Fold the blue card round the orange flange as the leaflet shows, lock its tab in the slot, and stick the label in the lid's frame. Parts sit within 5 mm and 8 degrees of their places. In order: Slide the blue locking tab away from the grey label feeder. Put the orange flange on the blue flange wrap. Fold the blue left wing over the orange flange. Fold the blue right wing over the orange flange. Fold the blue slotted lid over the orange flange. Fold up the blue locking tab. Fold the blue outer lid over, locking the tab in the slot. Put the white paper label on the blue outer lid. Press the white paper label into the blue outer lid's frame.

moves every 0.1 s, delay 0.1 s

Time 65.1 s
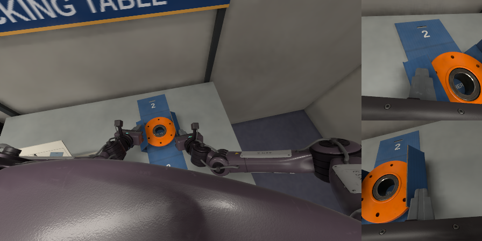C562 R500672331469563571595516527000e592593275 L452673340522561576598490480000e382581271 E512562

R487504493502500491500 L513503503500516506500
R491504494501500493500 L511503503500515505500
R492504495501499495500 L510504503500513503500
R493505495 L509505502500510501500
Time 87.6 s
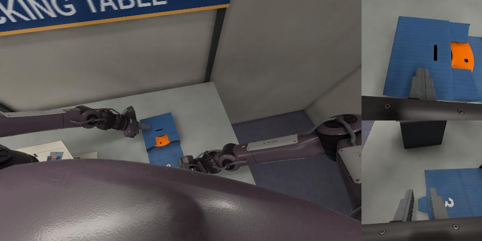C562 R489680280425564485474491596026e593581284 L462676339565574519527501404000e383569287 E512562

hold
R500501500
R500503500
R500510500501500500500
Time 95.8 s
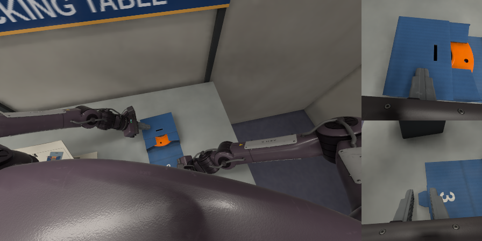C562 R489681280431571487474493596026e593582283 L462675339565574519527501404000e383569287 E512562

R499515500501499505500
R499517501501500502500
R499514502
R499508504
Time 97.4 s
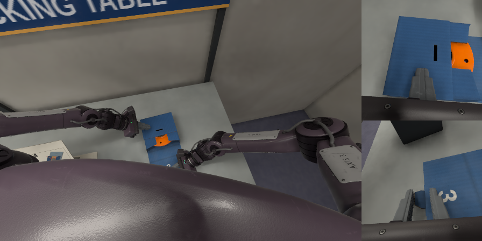C562 R488686283430562465473523594026e584586286 L462675339565574519527501404000e383569287 E512562

R498498508505501501500
R498498506507501502500
R499499504509501502500
R501499498511501502500
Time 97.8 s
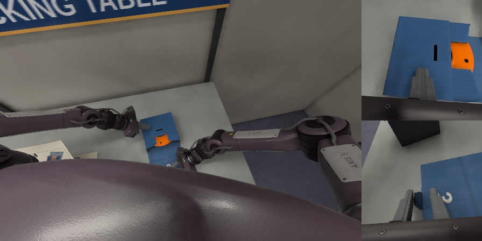C562 R487685285429563467473518594026e585585287 L462676339565574519527501404000e383569287 E512562

R502499494513501503500
R503502491514500504500
R503505491514500505500
R502507494513500504500
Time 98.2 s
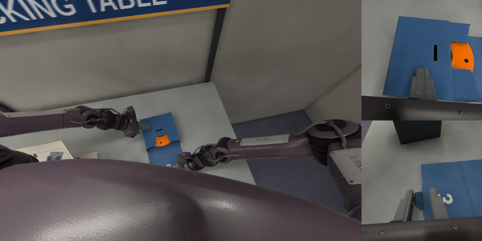C562 R488684282427565480473499596026e590585283 L462675339565574519527501404000e383569287 E512562

R501508498511500503500
R499505503509500503500
R499501506506500502500
R499496507503500501500
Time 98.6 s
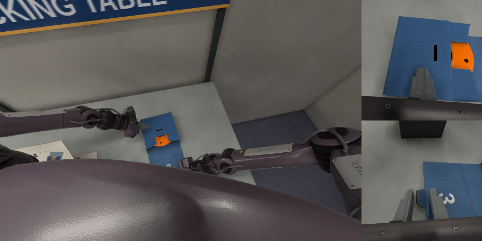C562 R488687282423563491473481594026e593588280 L462675339565574519527501404000e383569287 E512562

R498494507
R498496507499501500500
R499498506497501499500
R499500506494500498500
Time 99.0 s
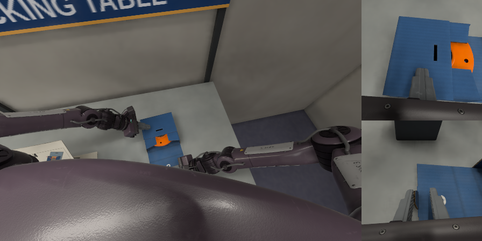C562 R487685285423563492474479594026e593587280 L462675339565574519527501404000e383569287 E512562

R498502507493500498500
R497504509493500498500
R497504512493500498500
R496505512496501499500
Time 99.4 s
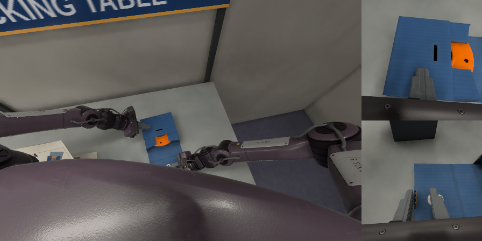C562 R487685287425564485473490596027e590586283 L462675339565574519527501404000e383569287 E512562

R497507509
R499506503
R501502500500500500474
R504494495
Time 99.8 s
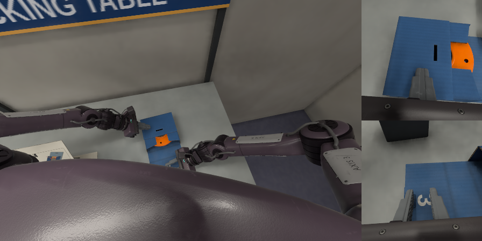C562 R485686290425564483473494596026e587587284 L462676339565574519527501404000e383569287 E512562

R506485492500500498500
R506485491501501494500
R507490492501502489500
R506496493501503485500
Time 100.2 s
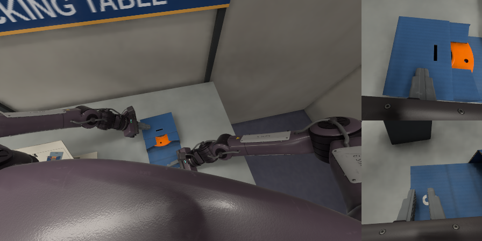C562 R487682288428567484474495596012e590583285 L462675339565574519527501404000e383569287 E512562

R506501495502503484500
R506503496502503484500
R506503496501503484500
R506502496501503483500
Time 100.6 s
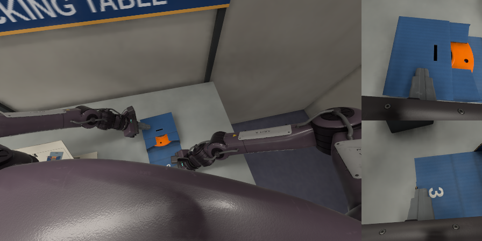C562 R490681286445583488478499597000e588578289 L462675339565574519527501404000e383569287 E512562

R507502496502503483500
R507502495502503484500
R507502495502503484500
R507501496502503483500
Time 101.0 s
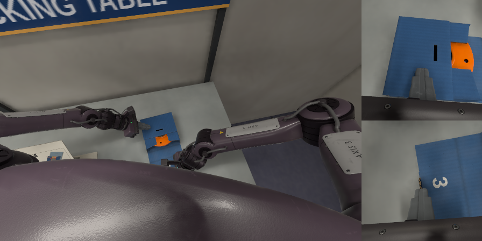C562 R493681284467594492482502598000e580577293 L462675339565574519527501404000e383569287 E512562

R507501496502503483500
R507501496502503484500
R506501496502503486500
R504504497501502490500
